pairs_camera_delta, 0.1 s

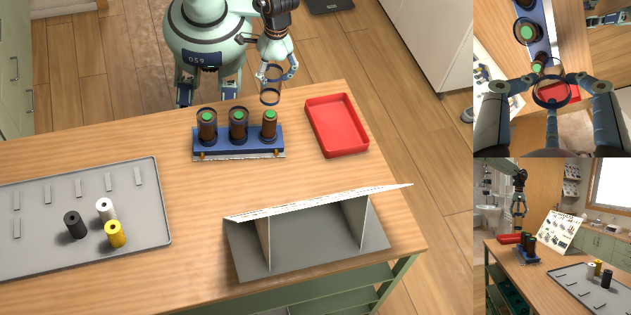R 95 -224 1389, -1 57 82, 60 -65 46, 51, tips 0 -33 147, 28 16 146, -30 17 146. Base. Camera 1276, 1 -56 -83

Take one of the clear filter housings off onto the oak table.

position x=-1 y=-11 z=+30 rotation rx=-0.1 ry=+15.2 rz=+22.2 grip=-15 thumb thumb_x=+0 thumb_y=+27 thumb_z=-11 index index_x=-30 index_y=-18 index_z=-17 middle middle_x=+31 middle_y=-19 middle_z=-16
